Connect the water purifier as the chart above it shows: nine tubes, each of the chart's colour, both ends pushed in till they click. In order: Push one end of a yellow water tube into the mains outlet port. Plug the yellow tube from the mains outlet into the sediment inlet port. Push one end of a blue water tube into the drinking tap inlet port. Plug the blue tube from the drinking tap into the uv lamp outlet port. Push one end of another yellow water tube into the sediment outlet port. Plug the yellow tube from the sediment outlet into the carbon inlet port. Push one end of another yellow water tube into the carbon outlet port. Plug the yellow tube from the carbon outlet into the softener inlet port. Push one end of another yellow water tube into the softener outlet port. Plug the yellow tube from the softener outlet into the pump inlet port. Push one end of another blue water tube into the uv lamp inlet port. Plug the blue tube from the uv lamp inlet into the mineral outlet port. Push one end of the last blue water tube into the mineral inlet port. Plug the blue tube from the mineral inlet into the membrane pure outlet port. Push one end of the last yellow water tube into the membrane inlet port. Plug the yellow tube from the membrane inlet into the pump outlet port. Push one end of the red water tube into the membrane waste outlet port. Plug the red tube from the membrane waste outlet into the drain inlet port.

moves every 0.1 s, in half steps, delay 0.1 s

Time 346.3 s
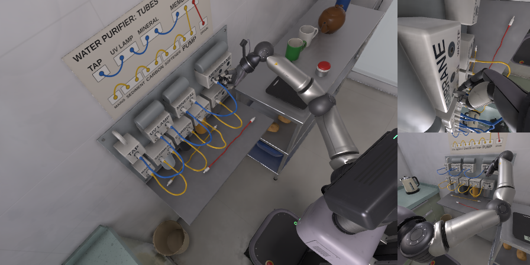C558 R492660404401498488499599489001t503529603i514549605m506537552r492536546e586675372

Rt501497499i500503499
Rt503492500i499507500m500499503r500499502
Rt506492501i499508500m500499506r500498505
Rt507495502i499504501m500498506r500498507
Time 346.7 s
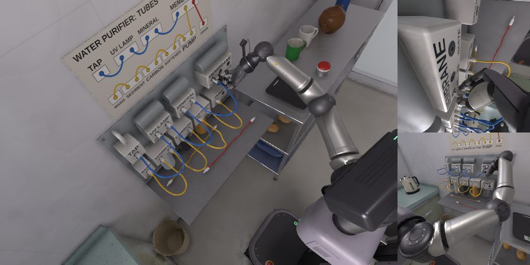C558 R491660404401498488499599489009t505524603i514555605m506537554r492535548e586675372

Ri499501500m499500505
Rt503500501m499501504r500500504
Rt502500500
Rm500500502
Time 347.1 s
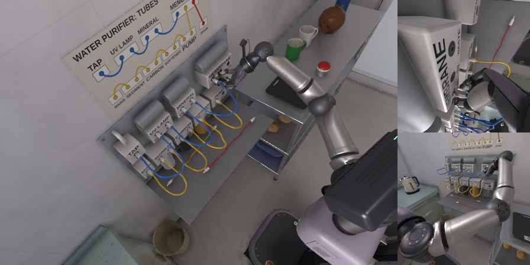C558 R491660404401498488499599489014t511521604i513558605m505536560r492534554e586675372

R502498496r500500501
Rm500500501
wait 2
R504498491
R507498483499502497500
R508498482499504497500
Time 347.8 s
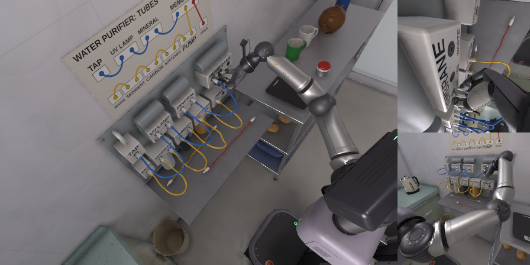C558 R492660404401498488499599489014t512521604i513558605m505536562r492534555e587675372

R507498483499504497500
R503498488
hold
hold
